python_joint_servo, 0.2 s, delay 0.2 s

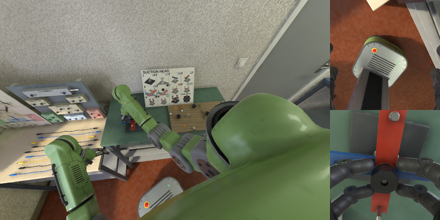R joints -10 25 22 66 119 149 55, 588 -104 78, 0 0 -100, 27 96 0, 25, tips 18 -20 130, 18 21 131, -18 21 130, -18 -21 130. L joints -1 -33 79 64 124 142 -116, 435 191 70, 0 0 -100, 48 -88 0, 126, tips 18 74 147, 18 -74 147, -18 -74 147, -18 74 147. Torso joints 746. Base. Head -35 52. Camera 96 -43 736, 51 -36 -79, -57 -82 0
right.servo_j([-0.182, 0.436, 0.392, 1.151, 2.071, 2.606, 0.960])
right.gripper.move(0.025)
right.move_thumb(0.018, -0.020, 0.130)
right.move_index(0.018, 0.021, 0.131)
right.move_middle(-0.018, 0.021, 0.130)
right.move_ring(-0.018, -0.021, 0.130)
left.servo_j([-0.020, -0.577, 1.381, 1.120, 2.168, 2.486, -2.024])
left.gripper.move(0.126)
left.move_thumb(0.018, 0.074, 0.147)
left.move_index(0.018, -0.074, 0.147)
left.move_middle(-0.018, -0.074, 0.147)
left.move_ring(-0.018, 0.074, 0.147)
torso.move(0.746)
base.move(0.000, 0.000, 0.000)
head.move(-0.610, 0.901)

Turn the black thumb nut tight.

right.servo_j([-0.183, 0.379, 0.531, 1.038, 2.124, 2.541, 0.159])
right.gripper.move(0.024)
right.move_middle(-0.018, 0.021, 0.131)
